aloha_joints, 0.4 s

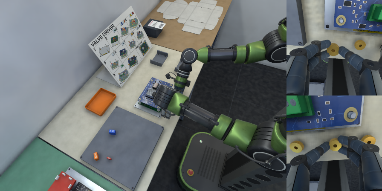R joints -17 -6 87 40 -72 98, 398 -53 -1, 0 0 -100, 0 -100 0, 13, tips 0 -16 145, 12 15 145, -12 14 146. L joints -11 -8 94 40 -80 96, 399 89 27, 0 0 -100, 0 -100 0, 13, tips 0 16 144, 12 -15 146, -12 -14 146. Torso joints 816. Base. Camera 283 507 766, 30 -50 -81, -88 -46 -5
[-0.189, -0.140, 1.642, 0.696, -1.397, 1.672, 0.11, 0.000, 0.016, 0.144, 0.012, -0.015, 0.146, -0.012, -0.014, 0.146, -0.296, -0.102, 1.522, 0.701, -1.265, 1.704, 0.10, 0.000, -0.016, 0.145, 0.012, 0.015, 0.145, -0.012, 0.014, 0.146, 0.816, 0.000, 0.000, 0.000]

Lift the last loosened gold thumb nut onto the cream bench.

[-0.189, -0.123, 1.537, 0.708, -1.332, 1.613, 0.00, 0.000, 0.000, 0.138, 0.012, -0.003, 0.141, -0.012, -0.001, 0.140, -0.296, -0.103, 1.516, 0.703, -1.259, 1.698, 0.00, 0.000, -0.001, 0.139, 0.012, 0.000, 0.139, -0.012, 0.002, 0.140, 0.816, 0.000, 0.000, 0.000]
